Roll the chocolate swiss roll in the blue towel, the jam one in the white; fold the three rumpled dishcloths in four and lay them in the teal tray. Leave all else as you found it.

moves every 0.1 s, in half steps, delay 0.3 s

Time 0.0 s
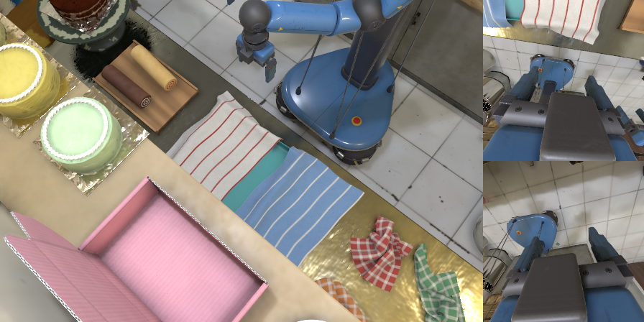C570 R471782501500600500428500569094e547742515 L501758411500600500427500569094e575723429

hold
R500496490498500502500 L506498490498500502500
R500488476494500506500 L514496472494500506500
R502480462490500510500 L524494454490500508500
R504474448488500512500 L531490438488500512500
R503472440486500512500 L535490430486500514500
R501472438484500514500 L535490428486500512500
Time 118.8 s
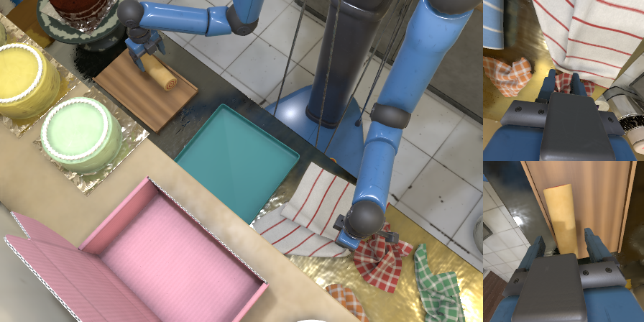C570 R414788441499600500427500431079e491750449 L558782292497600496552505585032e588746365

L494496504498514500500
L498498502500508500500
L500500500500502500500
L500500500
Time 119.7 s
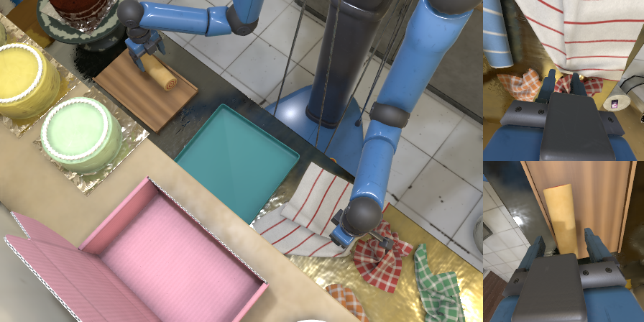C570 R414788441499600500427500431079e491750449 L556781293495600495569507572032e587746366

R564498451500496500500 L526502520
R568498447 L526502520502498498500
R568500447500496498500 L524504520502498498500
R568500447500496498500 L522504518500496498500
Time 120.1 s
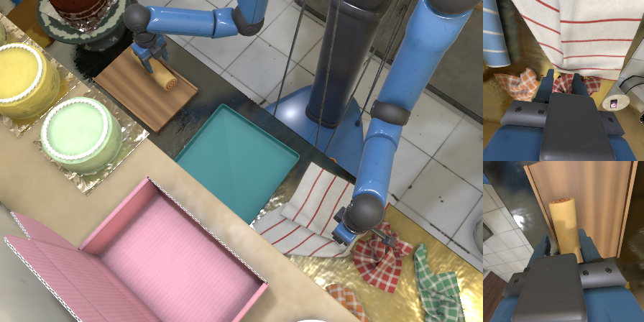C570 R420788436499600500428500431049e497750449 L558781295495600496569506573040e589747368

R566500447498496500500 L522504520
R568500447498496500500 L522504520502498498500
R570500447500496498500 L522506520
R568500447500496498500 L522506518502498500500
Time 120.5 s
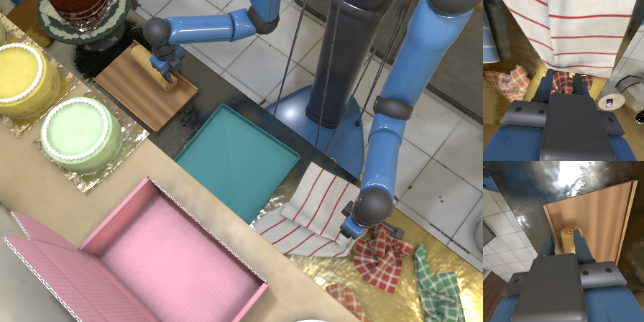C570 R436788424499600501430500428039e508751451 L563782299496600496567505574040e591748372

R568500447498496500500 L520506518502496500500
R568500447498496500500 L520508520502498498500
R568500447498496498500 L520508518502498498500
R570502447500496498500 L518508518
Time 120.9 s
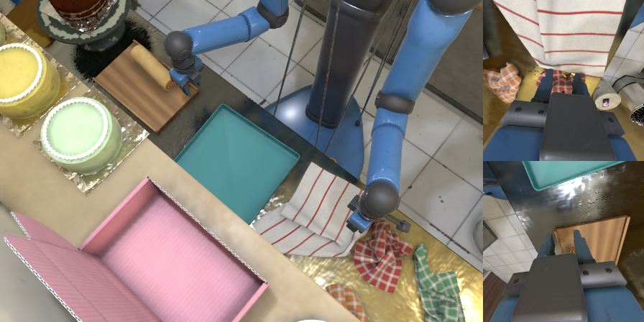C570 R451788413500600501432500426039e514751456 L568783303497600497566504575040e593749377

R570502447500496500500 L518508518500498498500
R570502447 L518510516500498498500
R571500445498498498500 L516510516502498498500
R571500445498496498500 L516510518502498498500
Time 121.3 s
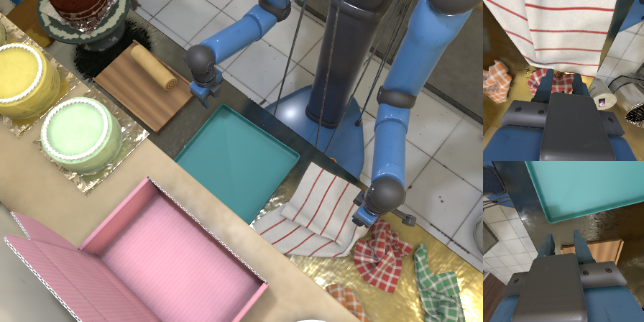C570 R466788401499600501435500424039e515750460 L573785307498600499565502576040e595750381

R571502445 L516510518502498500500
R571504445500496498500 L516510516502498500500
R571504445500496498500 L516512516
R571502445498496498500 L516514518500498498500
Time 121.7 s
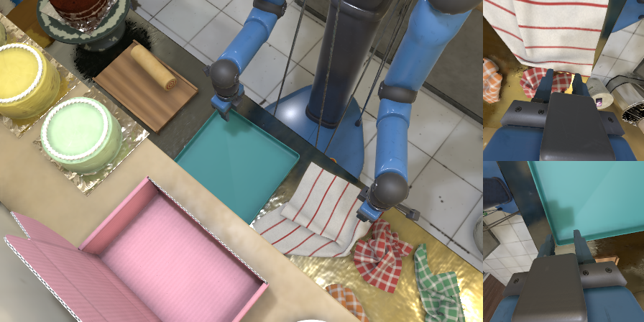C570 R482789390499600500437500423039e512750461 L576787311500600499563501577040e597751385

R571502445 L514516518
R572504447500496498500 L514518518500498500500
R572504449 L516520518
R572506449500496500500 L514522518500498500500
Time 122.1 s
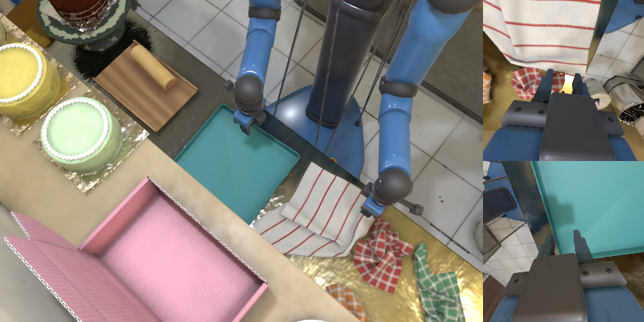C570 R497789378499600500439500421039e508751455 L580790315500600500562500578040e598751390

R570506449 L512522516500498500500
R568506449498496498500 L510524514500498500500
R568506451 L508524512500498500500
R566506453500498498500 L506524508500498500500
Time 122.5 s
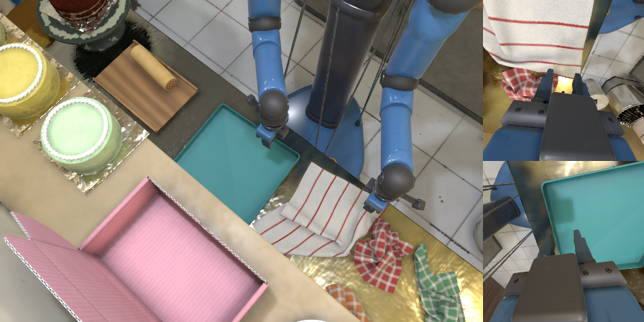C570 R513791367499600501441500419039e508751444 L583794319500600500561500579040e599751395

R566506455500496500500 L504524506
R566510455500496500500 L502524502
R566516455500496500500 L502526500
R564530457500494498500 L502526500
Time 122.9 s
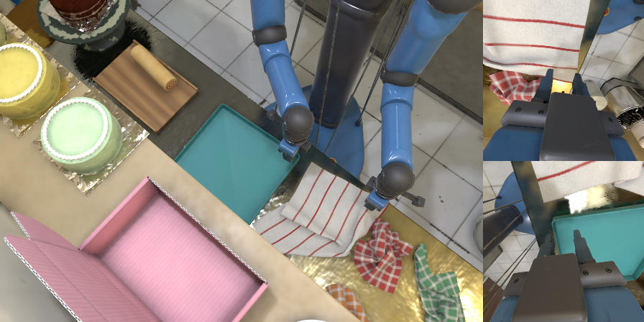C570 R528792356500600500443500418039e512749433 L585799321500600500560500580040e600751399

R560546461498494498500 L500526502
R538556476 L500524500
R514556492 L500522500
R502550502 L500518500
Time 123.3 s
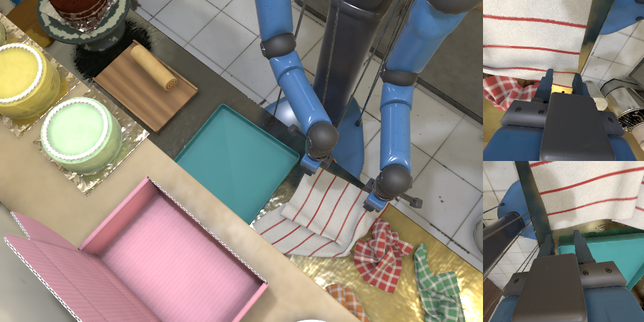C570 R543797346499600501446500416039e517745421 L586805321500600500560500580040e600751400

R500540502500498500500 L498512502
R498522502
L500502500
R500500500
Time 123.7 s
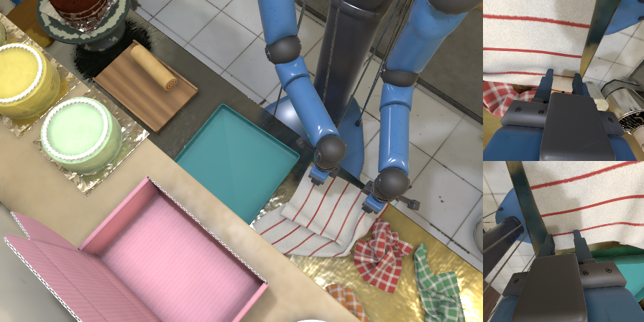C570 R548808343500600500447500415039e520744418 L586810321500600500560500580040e600751400

hold
hold
R500500500 L500502500
R500502500 L500504500
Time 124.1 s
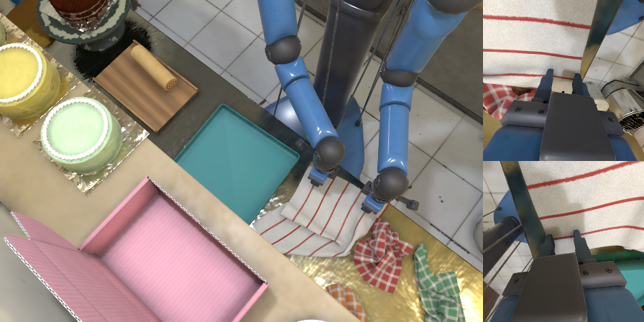C570 R548811343499600500448500415039e520744418 L585811321500600500560500580040e600751400

R500504500 L500504500
R500502500500500500480 L500504500500500500490
L500506500500500500490
R500502500 L500506500500500500490
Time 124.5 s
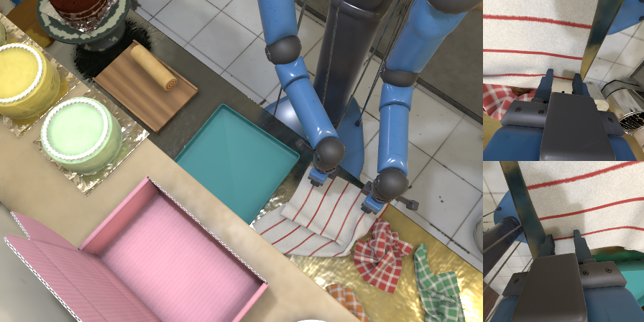C570 R548812343499600500448500415039e520744418 L585812321500600500560500580040e600751400

hold
L500506500500500500490
R500504498
hold
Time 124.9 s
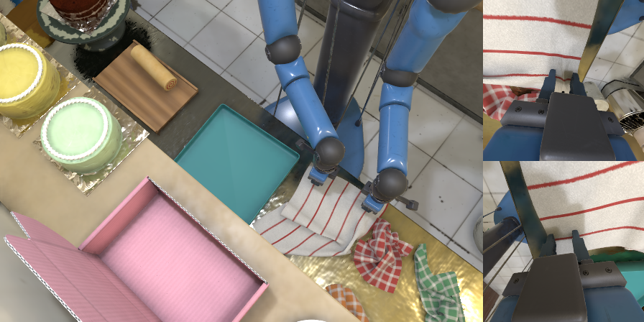C570 R548812344500600500448500415027e520744417 L585812321500600500560500580030e600751400

hold
L500504500
L500506500500500502497
hold
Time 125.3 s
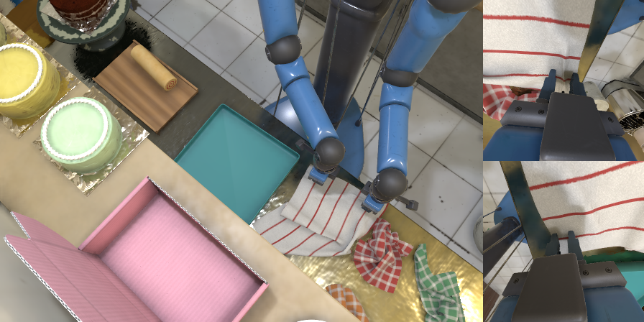C570 R548812343500600500448500415019e520744417 L585812321500600500560500580023e600751400

hold
R498504500500500500490 L500504500500500500491
R498504500500500500490 L500506500500500500491
R500506500500500500490 L500506500500500500495
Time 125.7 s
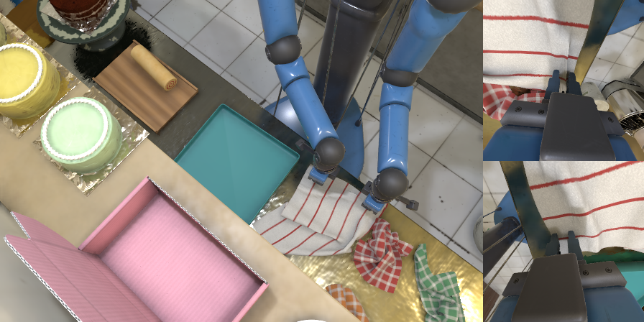C570 R548812343500600500448500415019e520744417 L585812321500600500560500580018e600751400

R500504500500500500493
R498504500500500500495
R498506500500502500495
R500506500500502500495
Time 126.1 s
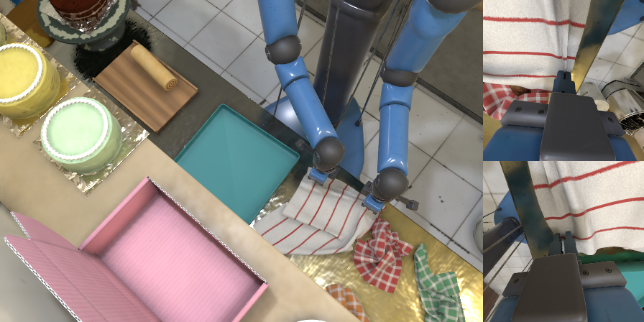C570 R548812343500600500448500415009e520744417 L585812321500600500560500580002e600751400

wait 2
R498504500
L500508500
hold
R498506502 L500506500
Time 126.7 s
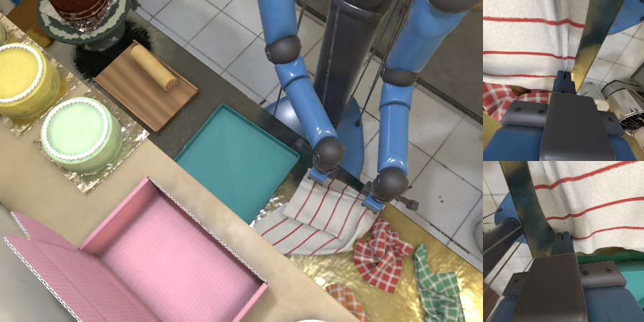C570 R548812343500600500447500415002e520744418 L585812321500600500560500580002e600751400

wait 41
R500494502498504504500 L498494492498502502500
R502480504496510506500 L492478484494506506500
R506464504492514508500 L488458474488510508500
R506456506488518510500 L486446472486512510500
